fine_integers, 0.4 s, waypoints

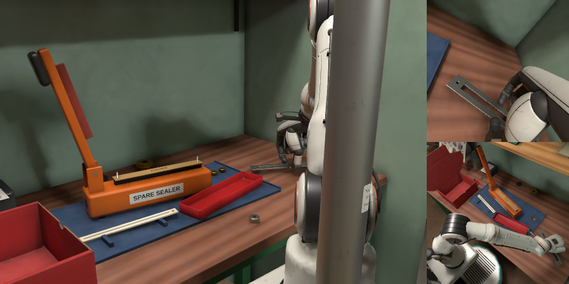R 549 -448 13, 2 0 -100, 91 -41 2, 18, tips 25 39 155, 25 92 158, 9 64 89, -14 61 79, -32 60 72. Camera -309 541 507, 75 -59 -30, -62 -78 -1
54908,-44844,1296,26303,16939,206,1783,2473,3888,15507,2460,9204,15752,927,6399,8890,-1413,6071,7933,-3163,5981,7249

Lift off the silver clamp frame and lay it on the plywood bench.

54906,-44845,96,26248,16888,171,279,2550,5268,14998,2722,7702,15029,925,6401,8880,-1429,6101,7948,-3084,5935,7316
